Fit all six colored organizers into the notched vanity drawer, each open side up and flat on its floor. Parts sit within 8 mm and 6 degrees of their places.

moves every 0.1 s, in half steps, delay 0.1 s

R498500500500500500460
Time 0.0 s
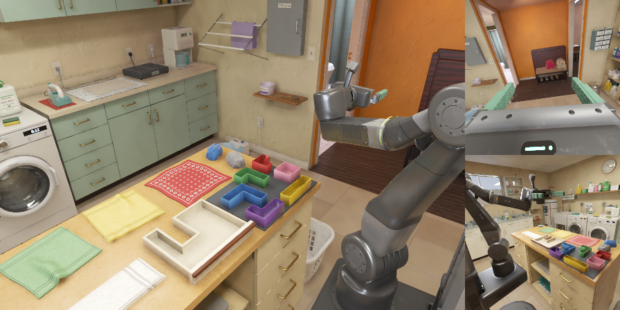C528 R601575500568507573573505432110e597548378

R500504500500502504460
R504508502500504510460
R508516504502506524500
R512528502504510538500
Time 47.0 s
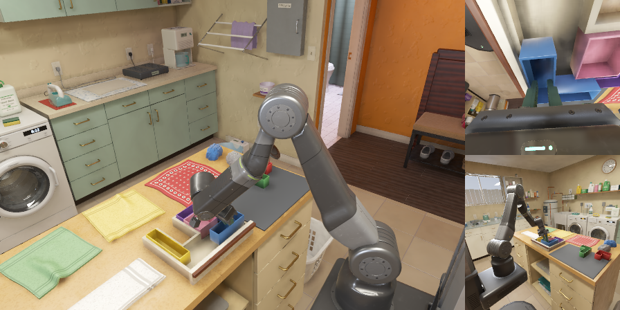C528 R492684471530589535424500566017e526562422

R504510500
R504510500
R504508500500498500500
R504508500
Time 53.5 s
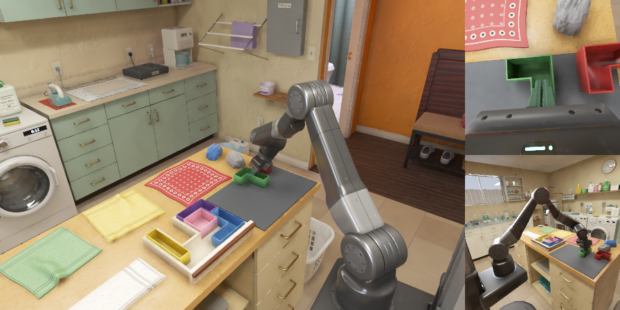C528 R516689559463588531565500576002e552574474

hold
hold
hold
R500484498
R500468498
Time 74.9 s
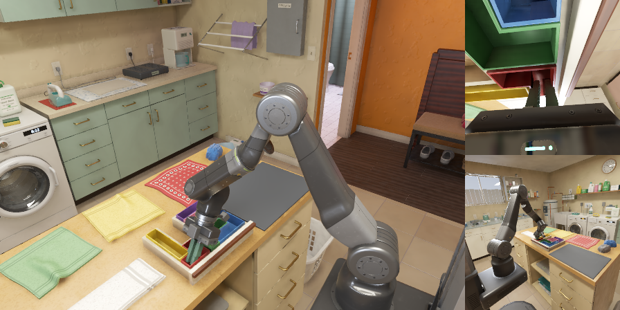C528 R462690435466585460576500435009e527563428

hold
hold
R502488500
R502474500502500500503
R502450498502500500503
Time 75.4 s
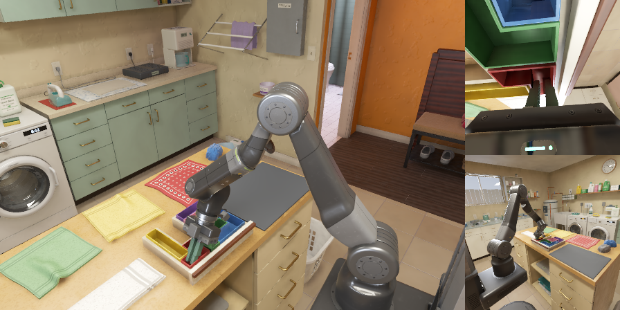C528 R462687435466585460576500435012e529562427

R506430498504500500494
R520412498514502502500
R536404498528506502540
R548412496538508504540
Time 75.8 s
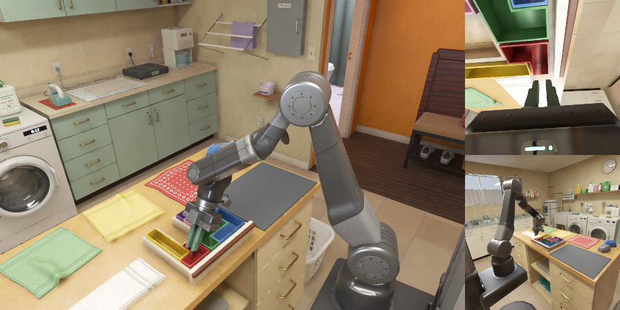C528 R466670434464588470575508434012e545552418

R552428496542508504540
R548442496540508504540
R542450498536508504540
R534454498530506504540
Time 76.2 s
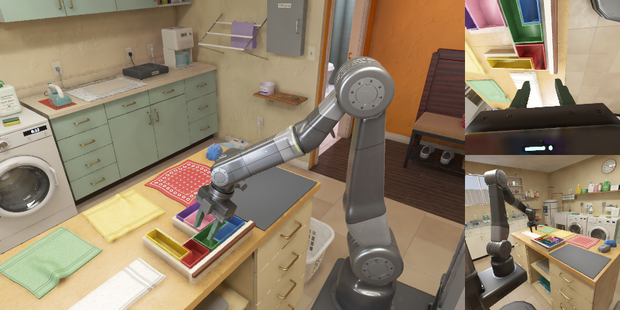C528 R476656434461592499570529435043e567545408

R526458498522504504540
R516464500514504502540
R508474502506502500540
R504486502502500500533
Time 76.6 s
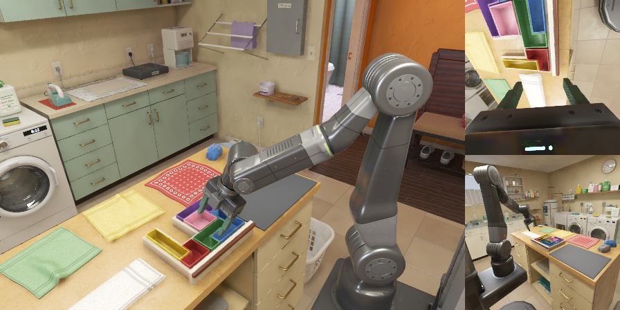C528 R480648433459591511568538437083e577544406

hold
hold
hold
hold
hold
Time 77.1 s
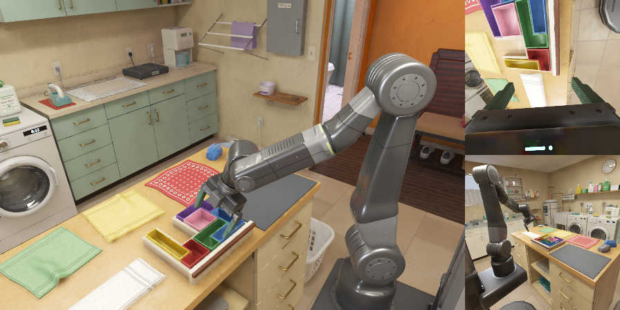C528 R480648433459591511568538437110e578544406

hold
hold
R500500502
hold
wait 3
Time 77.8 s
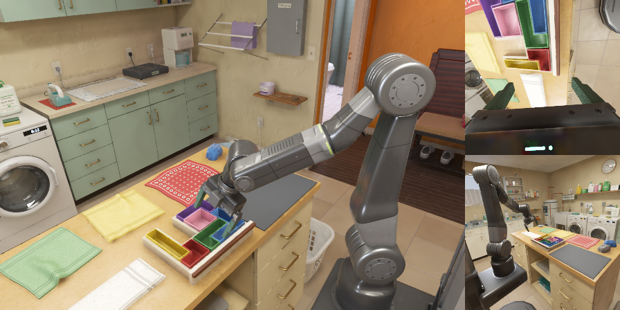C528 R480648434459591511568538437110e578544406

hold
hold
hold
hold
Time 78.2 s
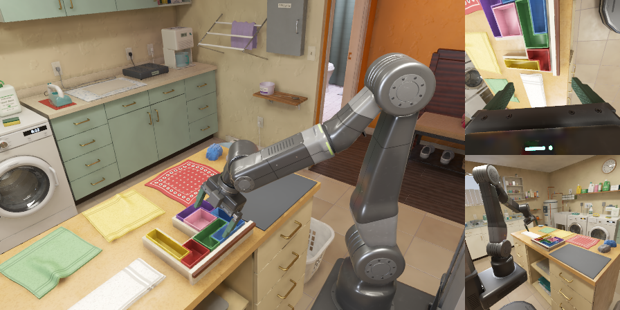C528 R480648434459591511568538437110e578544406

hold
hold
hold
hold
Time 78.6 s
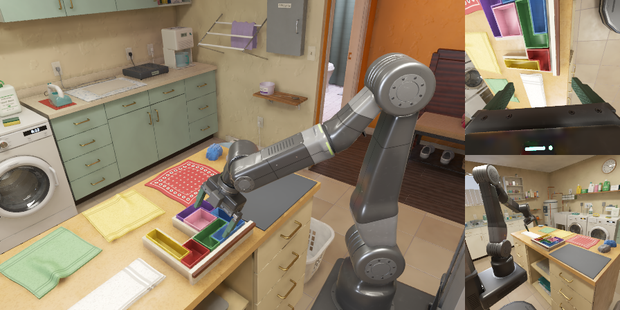C528 R480648434459591511568538437110e578544406

done
